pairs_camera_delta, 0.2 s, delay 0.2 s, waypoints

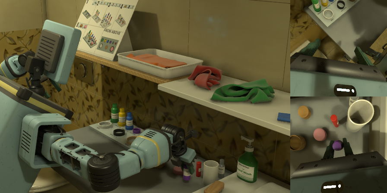R 165 282 1598, 33 70 63, 76 20 -62, 28. L -457 -19 2051, 59 80 8, -27 30 -91, 110. Base. Camera 832, 0 -95 -31

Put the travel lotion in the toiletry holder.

R: position x=-23 y=-32 z=+27 rotation rx=+0.1 ry=+0.0 rz=+0.0 grip=-6 | L: position x=+0 y=+0 z=+0 rotation rx=+0.1 ry=+0.1 rz=-0.2 | base forward=+0 left=+0 turn_left=+0.0
